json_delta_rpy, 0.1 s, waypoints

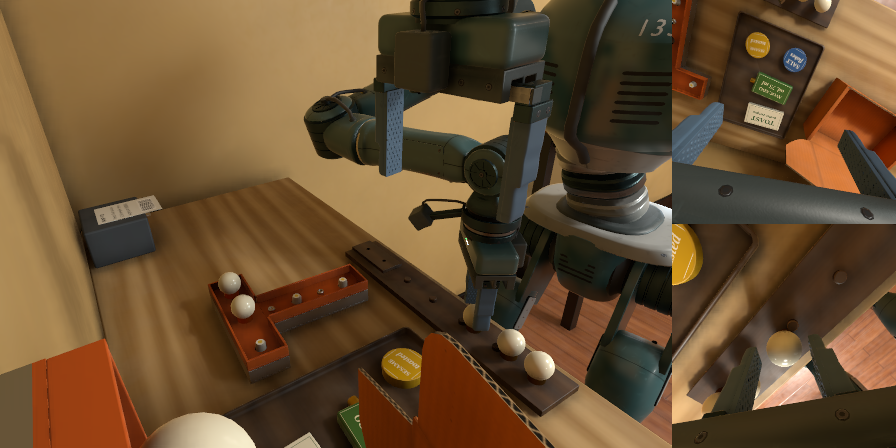R 337 3 48, 0 -1 -100, -68 -74 1, 46. L 509 62 307, 0 0 -100, 0 100 0, 110. Base. Camera 784 272 452, -54 -70 -48, -78 63 -4

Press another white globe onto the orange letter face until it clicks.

{"right": {"position": {"x": 0.0, "y": 0.0, "z": -8.0}, "rotation": {"roll": 0.4, "pitch": 0.0, "yaw": 0.1}}, "left": {"position": {"x": 0.6, "y": 0.0, "z": 0.7}}, "base": {"forward": -0.1, "left": -0.1, "turn_left": 0.0}}
